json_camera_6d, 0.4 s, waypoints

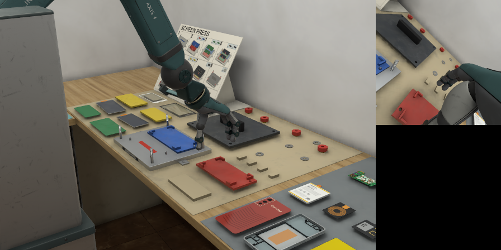R 72 41 1212, 4 93 37, 85 -23 47, 84, tips 15 -3 125, 21 97 126, 4 96 125. Base. Camera 568, -3 -93 -36
{"arm": {"position": [0.072, 0.041, 1.212], "rotation": [-0.525, -0.293, 0.799, 0.850, -0.230, 0.474], "gripper": 0.084, "thumb": [0.015, -0.003, 0.125], "index": [0.021, 0.097, 0.126], "middle": [0.004, 0.096, 0.125]}, "base": [0.000, 0.000, 0.000]}

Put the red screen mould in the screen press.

{"arm": {"position": [0.072, 0.040, 1.212], "rotation": [-0.525, -0.292, 0.799, 0.850, -0.230, 0.474], "gripper": 0.083, "thumb": [0.015, -0.003, 0.124], "index": [0.021, 0.097, 0.126], "middle": [0.004, 0.096, 0.125]}, "base": [-0.046, 0.000, 0.000]}
